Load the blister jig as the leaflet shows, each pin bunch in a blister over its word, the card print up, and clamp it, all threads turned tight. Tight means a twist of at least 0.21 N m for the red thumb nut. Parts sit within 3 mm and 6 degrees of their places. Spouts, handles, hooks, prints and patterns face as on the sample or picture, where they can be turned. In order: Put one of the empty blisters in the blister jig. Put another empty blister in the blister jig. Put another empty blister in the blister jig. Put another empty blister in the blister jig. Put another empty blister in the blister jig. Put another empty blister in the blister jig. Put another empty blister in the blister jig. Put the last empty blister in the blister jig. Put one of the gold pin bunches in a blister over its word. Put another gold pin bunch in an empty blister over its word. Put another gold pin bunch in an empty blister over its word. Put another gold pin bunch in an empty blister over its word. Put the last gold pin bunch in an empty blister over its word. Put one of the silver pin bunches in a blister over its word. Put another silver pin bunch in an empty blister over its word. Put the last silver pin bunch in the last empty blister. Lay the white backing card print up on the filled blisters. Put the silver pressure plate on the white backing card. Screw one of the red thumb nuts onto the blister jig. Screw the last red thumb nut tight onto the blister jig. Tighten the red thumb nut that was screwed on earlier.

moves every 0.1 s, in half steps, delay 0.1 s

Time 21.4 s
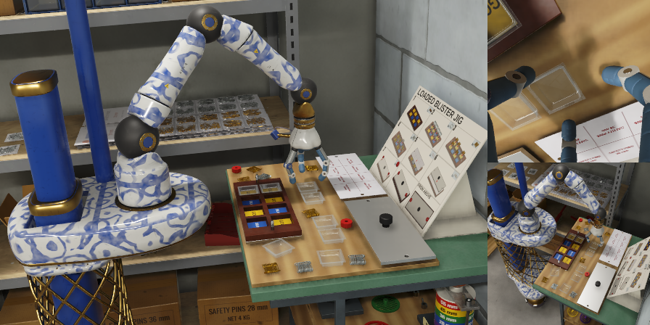C523 R536683646500600500580500560078t500453647i540523647m460524646e474570637

R501520498
R500520500
R500516500t500503500i498499500m502498500
R500510500t500505500i496497500m504497500
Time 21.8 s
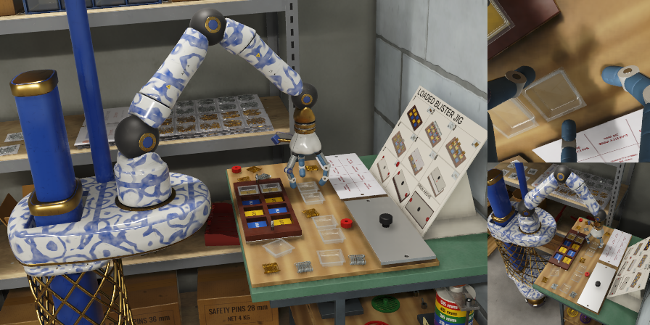C523 R537687646500600500580500560078t500453647i540523647m460524646e476572638

R500506500t500505500
R500504500t500505500i496497500m504498500
Rt500505500i495498500m504498500
Rt500501500i498500500m501499500
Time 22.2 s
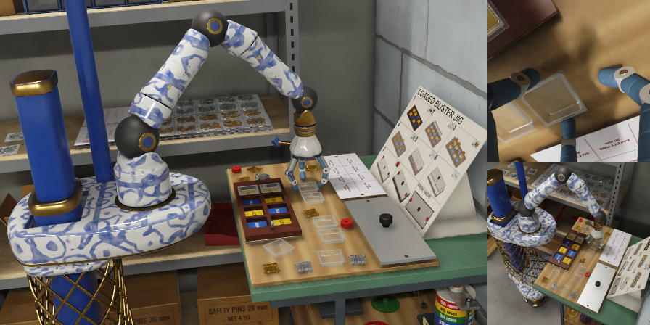C523 R537688646500600500580500560067t500459647i536520647m463521646e476572638

hold
hold
R500498500m501499500
R500488500
R498476499t500502500i499499500m502498500
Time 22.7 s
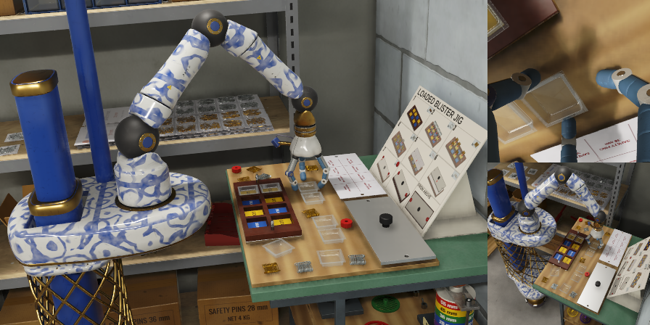C523 R537688646500600500580500560067t500459647i535521647m464521647e476572638

R494462494
R486454485500502500500
R465462469
R445476453
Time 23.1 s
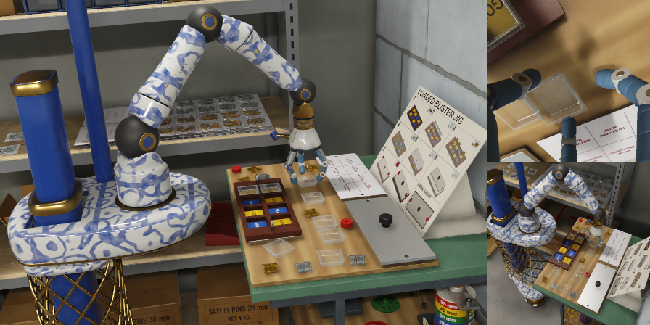C523 R535680644500600500580500560065t500459647i534520647m464521647e471566634

R431488441
R424494434
R427500436
R437504443
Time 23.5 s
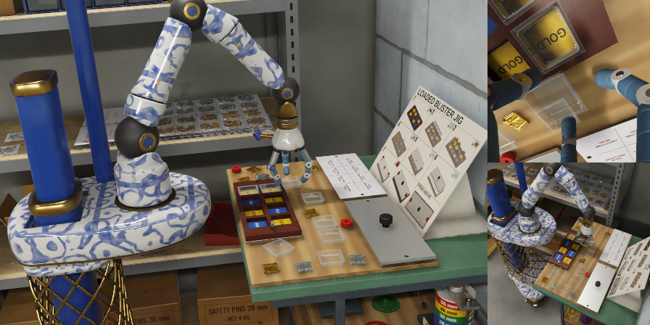C523 R520678631500600500580499559065t500459647i534520647m464521647e461557625

R456508461
R476508479
R491504492
R497502498
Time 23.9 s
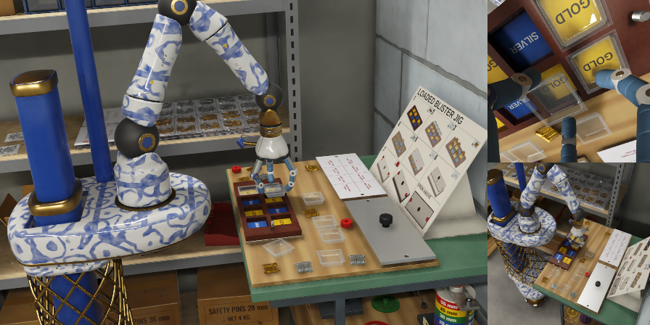C523 R512679624500600500580500559065t500459647i534520647m464521647e459555622

hold
R500500500
hold
hold
R500502500
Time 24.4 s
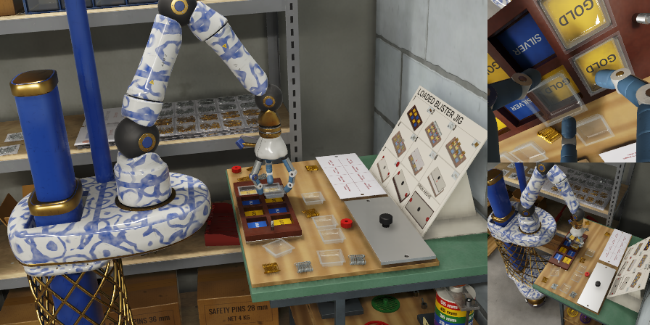C523 R512679624500600500580500559065t500459647i534520647m464521647e459555622

R502506501500498500500
R501508503
R499508502
R499508502
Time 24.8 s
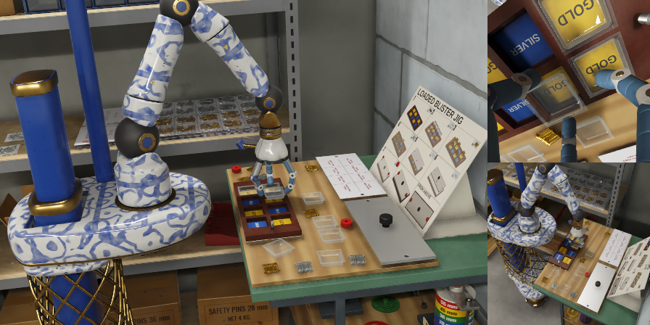C523 R512681624500600500580500560065t500459647i534520647m464521647e460556623

R500508500
R500506500m501498500
Rt500501500m500499500
Rt500499500m499500500
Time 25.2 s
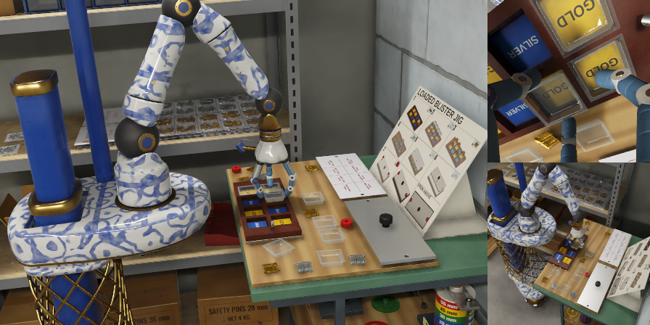C523 R512682624500600500580500560065t500459647i534520647m464521647e461556623

Rt500498500i501501500m499501500
Rt500497500i502501500m498501500
Rt500497500i503502500m498502500
Rt500495500i507504500m495503500
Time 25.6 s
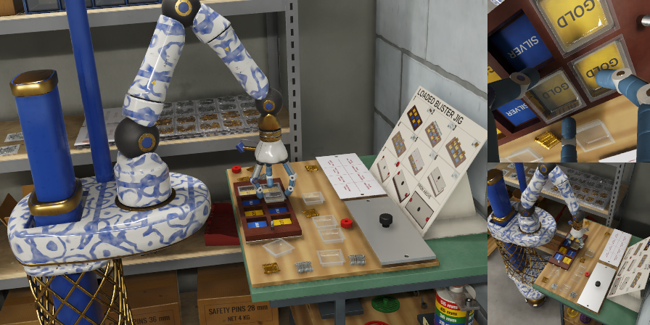C523 R512682624500600500580500560070t500457647i535521647m462522647e461556623

Ri506503500m497501500
Ri504502500
hold
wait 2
R506494499
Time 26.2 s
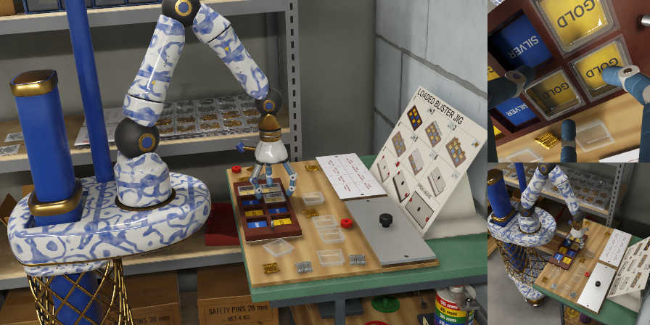C523 R512682624500600500580500560078t500453647i541524647m459523647e461556623

R516486501
R537482506e509506511
R561484510e524516518
R583492513e543530522
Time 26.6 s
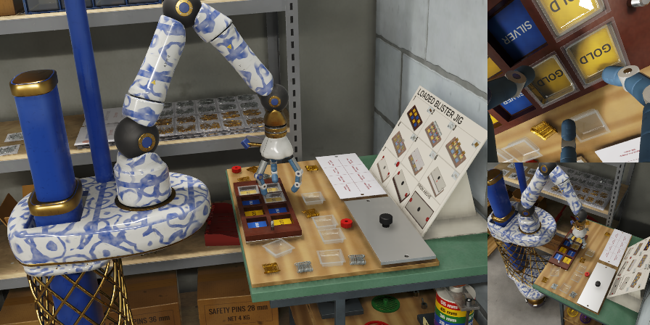C523 R519679626500600500580500560078t500453647i541524647m459523647e463558625

R595500513
R585508514
R565514510
R537516506
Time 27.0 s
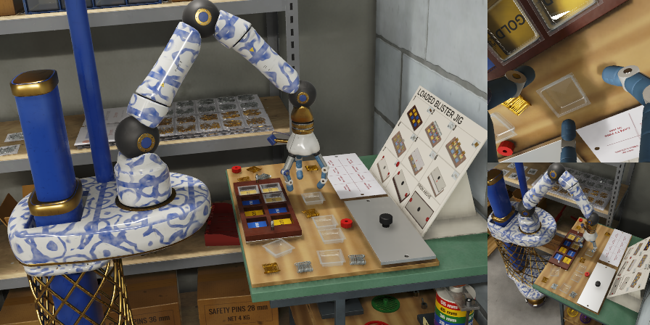C523 R537680628499600499580501560078t500453647i541524647m459523647e474566629

R515514503
R504508501
hold
hold
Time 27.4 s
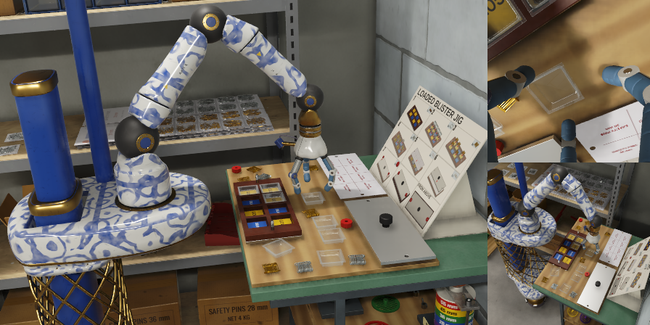C523 R539682629500600500580500560078t500453647i541524647m459523647e477568629

R498500499
hold
hold
R500504500
R501508498
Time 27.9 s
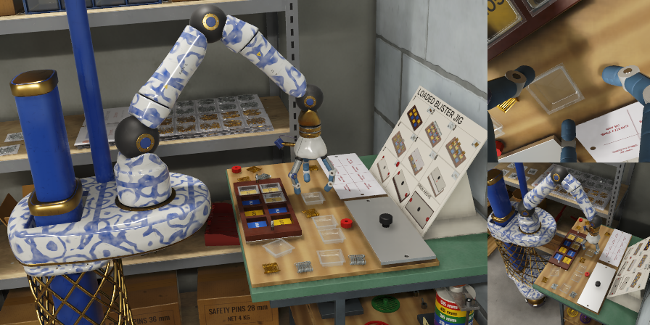C523 R539683629500600500580500560078t500453647i541524647m459523647e477568629

R501516498
R501520498500502500500
R500520500
R500516500t500503500i498499500m503499500
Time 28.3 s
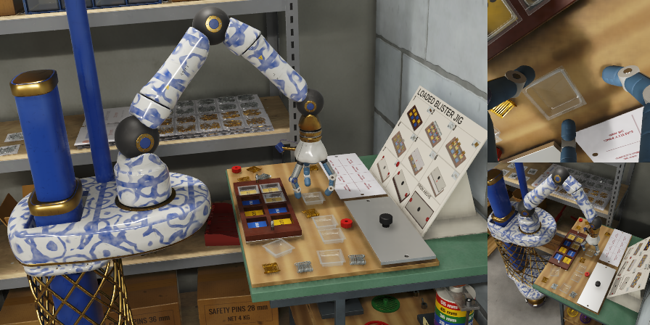C523 R539687628500600500580501559078t500453647i541524647m459523647e479570630

R498512499t500505500i496497500m504498500
R498508499t500505500m504498500
Rt500505500i495497500m504497500
Rt500505500i495498500m505497500
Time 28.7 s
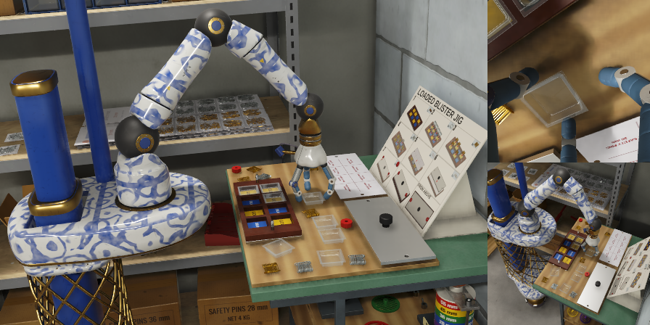C523 R539688628500600500580500559069t500458647i537521647m463521647e479570630

Rt500502499i498499499m502499499
hold
hold
R500498500
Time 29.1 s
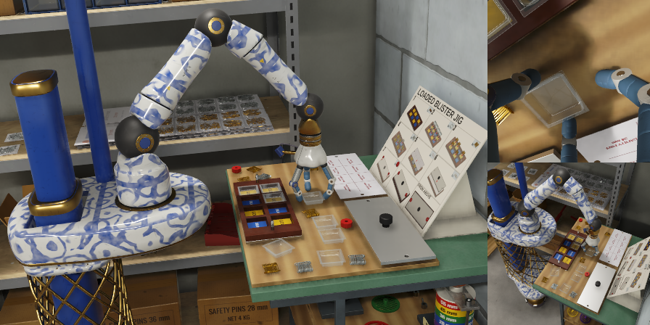C523 R539688628500600500580500559066t500459646i534520646m464521646e479570630

R500490500m501498500
R500478500
R494462498
R484454499
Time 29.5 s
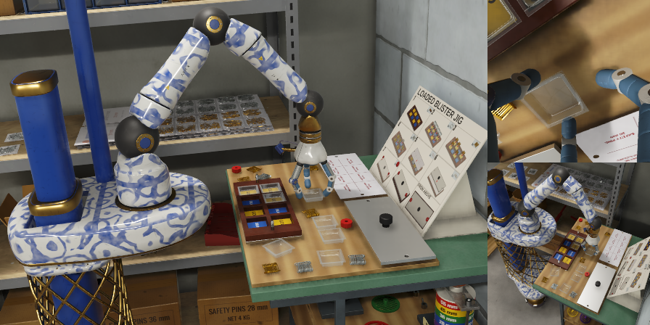C523 R538684628500600500580500559066t500459646i535520646m464521646e477568629

R457460495
R435472490
R414486488
R401494486
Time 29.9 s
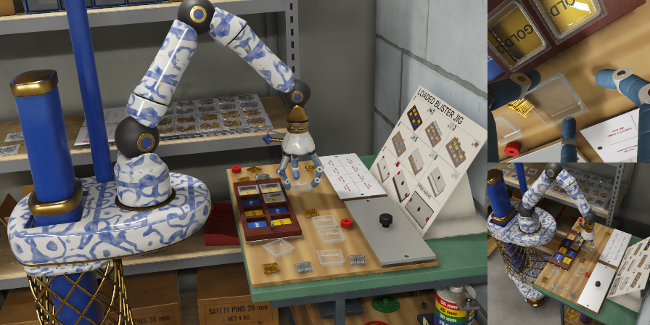C523 R526678626500600500580500559066t500459646i535520646m464521646e466559625

R394498486
R396500485499498502500e436466476
R405502487e444474479
R419506488
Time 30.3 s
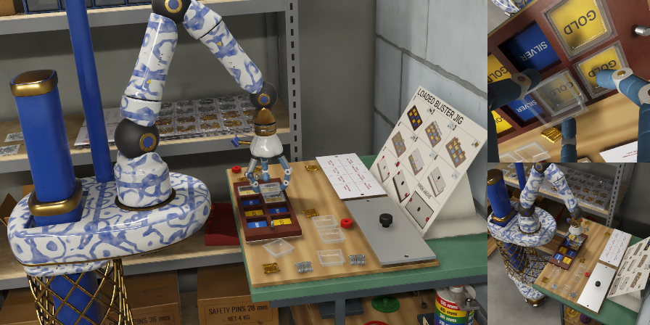C523 R504678623501600500580500560066t500459646i535520646m464521646e453552620

R445508492
R470506494
hold
R497500501
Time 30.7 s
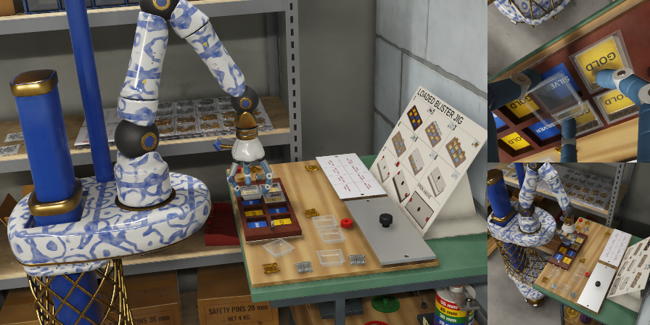C523 R496679622500600500580500560066t500459646i535520646m464521646e449550617

R500500500
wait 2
R500502500
R500504500
R500506500500502500500
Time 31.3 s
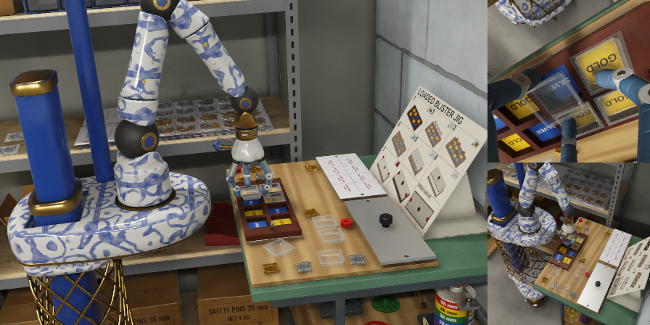C523 R496680622500600500580501560066t500459646i535520646m464521646e449551618

R501508503
R501510503500502500500
R500512500
R498508499
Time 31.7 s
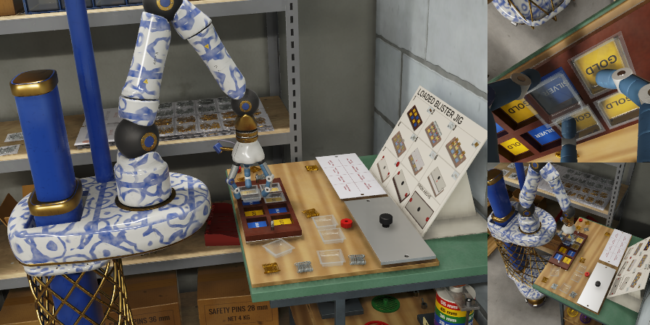C523 R496682622500600499581501559066t500459646i535520646m464521646e451551619

R500506500t500501500m500499500
hold
Rt500499500m499500500
Rt500498500i501501500m499501500
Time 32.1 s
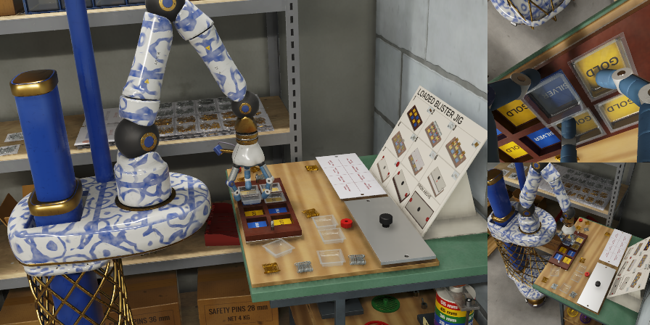C523 R496683622500600500581500559066t500459646i535520646m464521646e452552620

Rt500497500i502501500m498501500
Rt500497500i503502500m497502500
Rt500497500i504502500m496502500
hold
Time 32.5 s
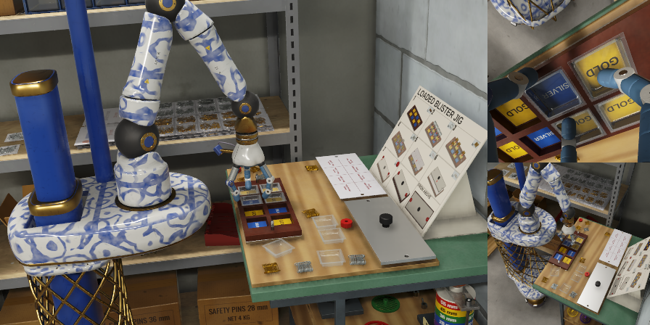C523 R496683622500600500581500559073t500455646i537521646m461523646e452552620

hold
Rt500499500
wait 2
R501492498
R504482493
R521478480503500499500i501501500
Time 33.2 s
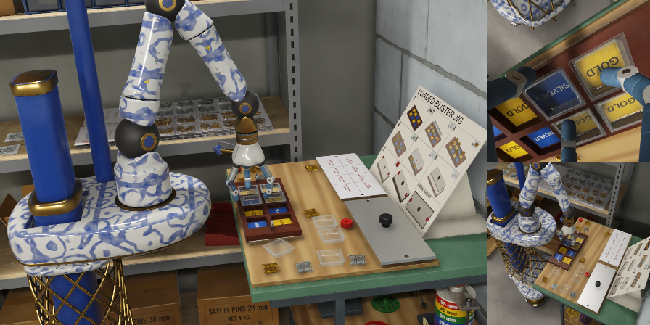C523 R496682622500600500581500559076t500454646i539522646m459523646e451551618

R536478464504500501500
R555486448507500500500
R567494437509500501500t500499500
R574498430509500501500
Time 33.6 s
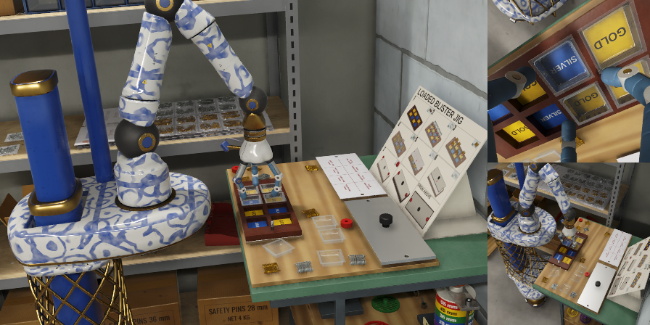C523 R505678614499600504581498559077t500454646i540523646m459523646e457552615

R575500425507500500500
R575500425507500500500i501501500
R574500427507498500500
R575502428508498498500e563536475
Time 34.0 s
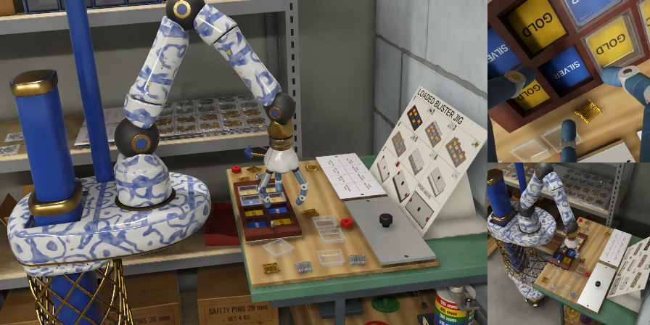C523 R521678598498599510581496559078t500453646i540523646m459523646e470558610

R574502427508500498500
R573502428507500500500
R570502432507500500500
R559508441506500499500
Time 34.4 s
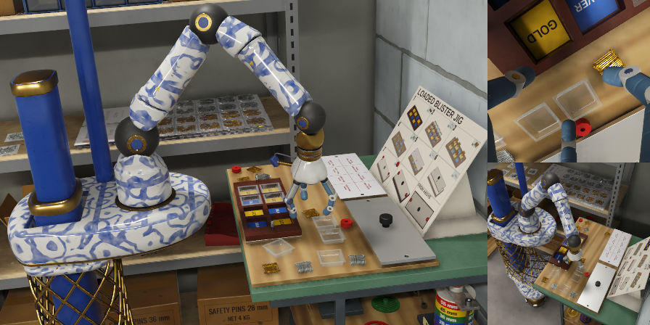C523 R537678583497599516580493559078t500453646i540524646m459523646e484568602

R542516459506500499500
R525516478
R508514491
R501508498
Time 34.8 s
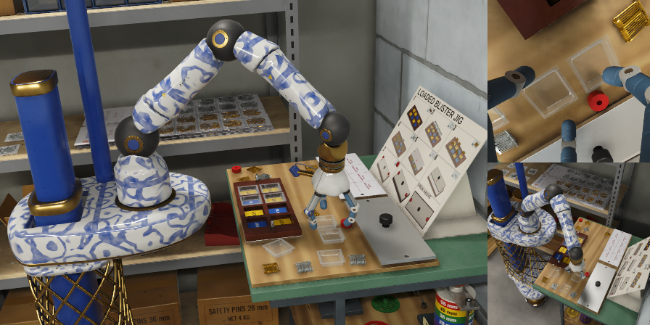C523 R545681575497598519580491559078t500453646i540524646m459523646e489574598

hold
hold
hold
R500502500503500499500
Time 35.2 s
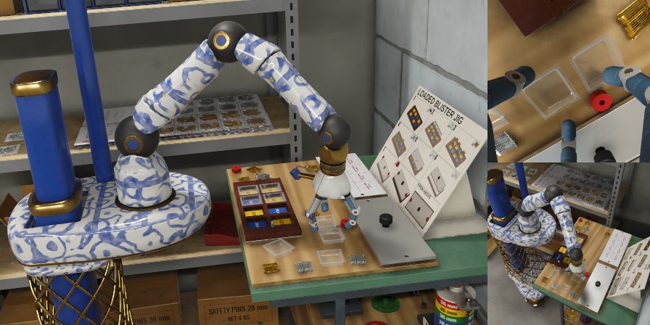C523 R545682575498598519580491559078t500453646i540524646m459523646e490574598

R501508498507500500500
R501514496511500502500
R502516494512500501500
R502516497507500500500
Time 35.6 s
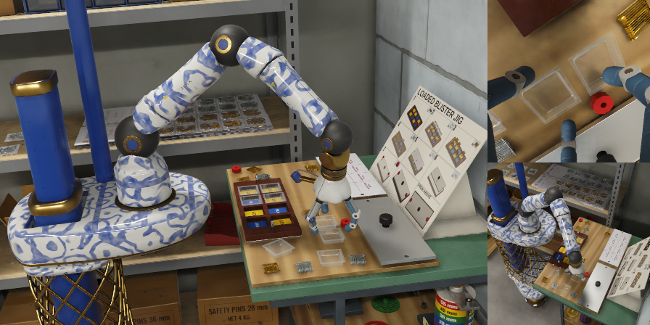C523 R545684575497597525580487558078t500453646i540524646m459523646e491576594

R498516499504500501500t500503500i498498500m502499500
R500512500t500505500i496497500m504498500
R501506498
Rt500505500i496498500m504498500
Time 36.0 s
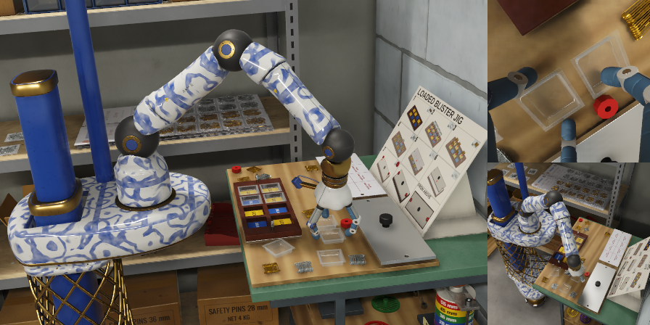C523 R545687575497596527580487558071t500457646i538522646m462522646e493578593

Rt500505500i496498500m504498500
Rm504498500
Rt500499500i499500500m501499500
Rt500499500i501500500
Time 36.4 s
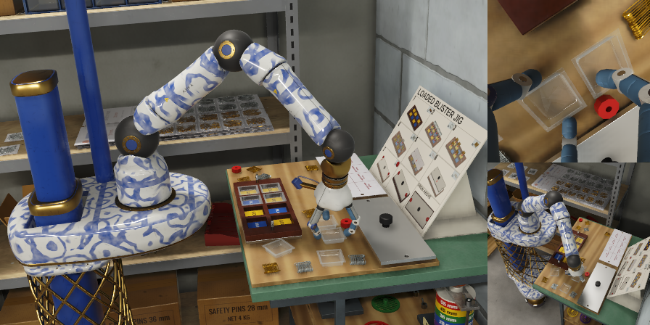C523 R545687575497596527580486558065t500460647i534520646m464522647e493578593

R498498499m500498500
R498488499t500502500i500499500m501498500
R499476502i499500500
R494462508
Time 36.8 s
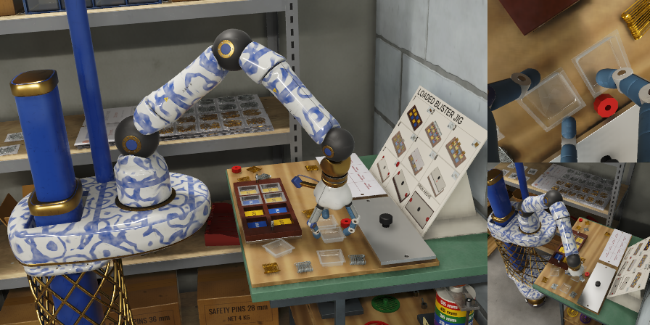C523 R545684575497596527580486558066t500459647i535520646m464521647e492577593

R485454514
R468460534
R450474553
R436488570e451452537
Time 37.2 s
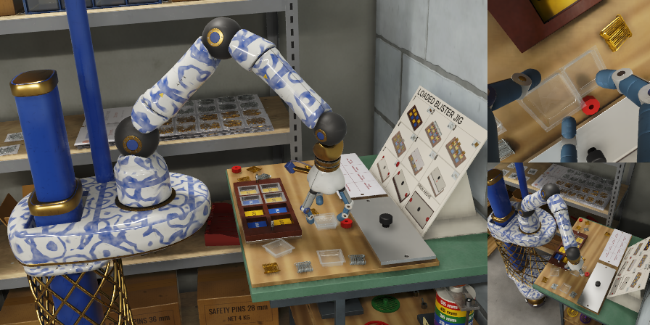C523 R539677581497596527580486558066t500459647i534520646m464521647e484568597

R428496577e448456537
R425498579e444458532
R424500577e443462527
R433502571e451470522
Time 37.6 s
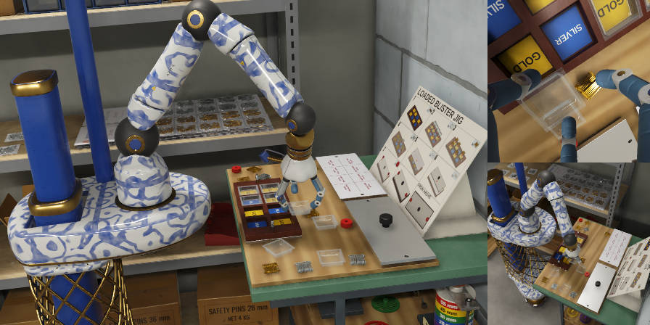C523 R523676598497596527580486558066t500459647i534520646m464521647e472559604

R444506561
R460508541
R478508521
R493506507
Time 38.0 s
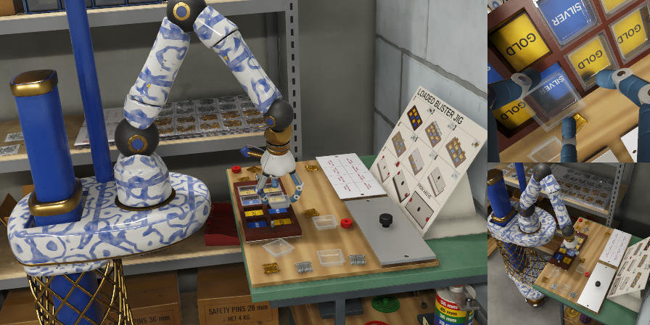C523 R514678607497596527580486558066t500459647i534520646m464521647e466556607

hold
hold
hold
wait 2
R500504500
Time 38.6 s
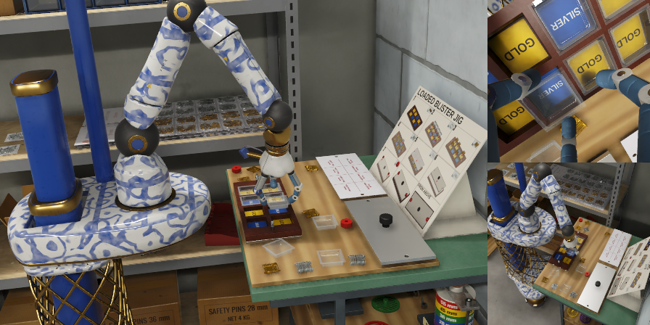C523 R514678607497596527580486558066t500459647i534520646m464521647e466556607

R502506501
R500508500
R500510500500498500500
R500508500
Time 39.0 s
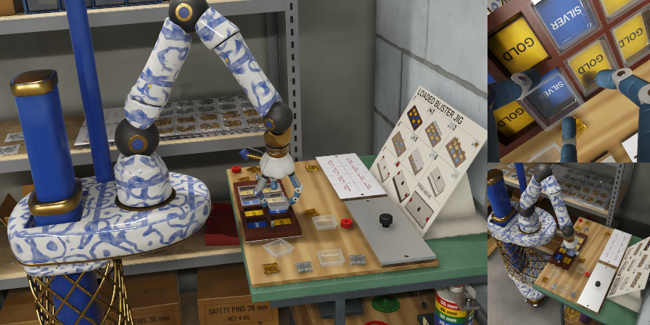C523 R514680607496596527580486559066t500459647i534520646m464521647e468557607

R500504500
R500502500t500501500m500499500
Rt500499500i501500500m499500500
Rt500498500i501501500m499501500
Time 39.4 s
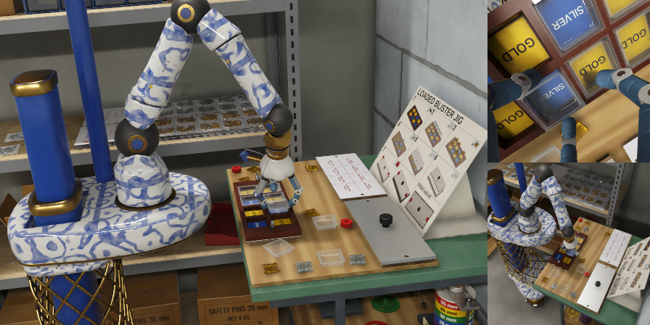C523 R514681607496596527580486559066t500459647i534520646m463521647e468557607

Rt500497500i502501500m498501500
Rt500497500i503502500m497502500
Rt500495500i505503500m496502500
Rm497501500
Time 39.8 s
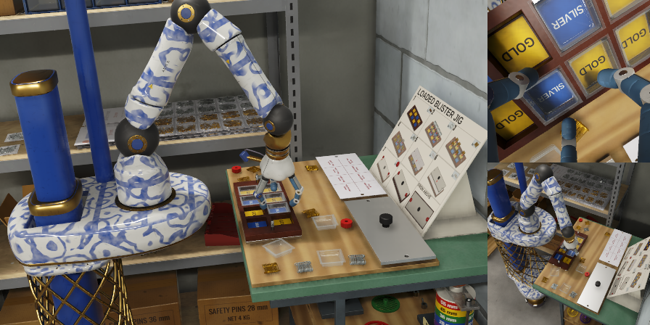C523 R514681607496596527580486559073t500455647i537522646m461523647e468557607

Rt500498500
hold
hold
Ri501500501
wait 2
R501494498500498500500
R506486494498494499500
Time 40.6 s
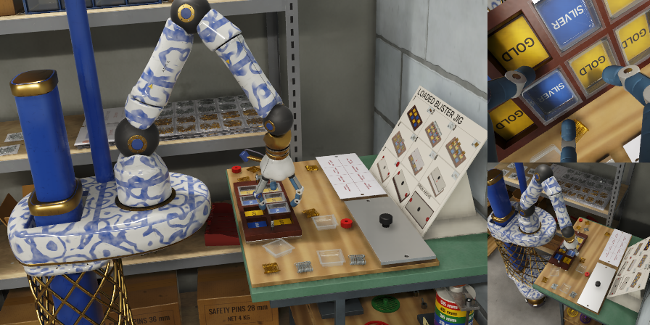C523 R514680607496596527579486559078t500453647i541523647m459523647e468557606

R517482485496484499500
R530484477493470500500
R544490467489456498500
R554496459487448494500
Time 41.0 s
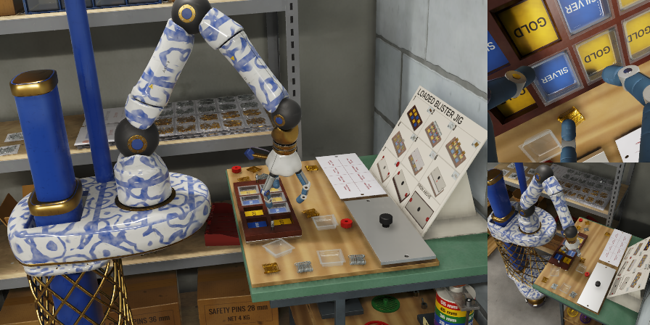C523 R520677602492597521566489575078t500453647i541523647m459523647e471558607

R559500455486444493500
R557500454487442491500
R557500454488444489500
R556500456489444488500
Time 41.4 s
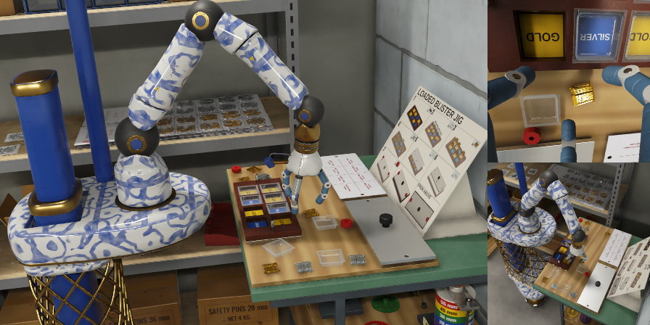C523 R533677593492599508528494596078t500453647i541523647m459523647e478563606

R552502458489446488500
R549506460492452487500e520516492
R537514470495464489500
R523522480497476493500
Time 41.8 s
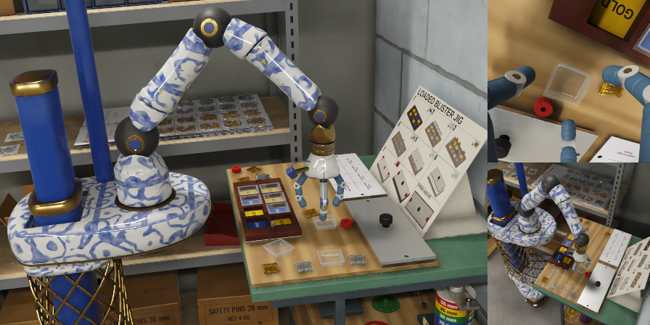C523 R543679584498600501494499600078t500453647i541523647m459523647e482567603

R511520491498488496500
R502516497
hold
hold
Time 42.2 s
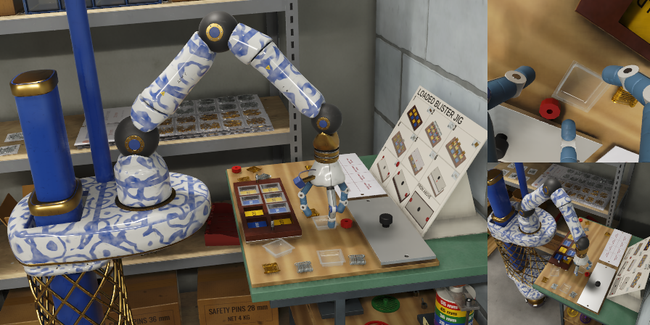C523 R544682583500600500488500599078t500453647i541523647m459523647e484568602

hold
R500504500
R500510500
R500516500500498500500
R498520499
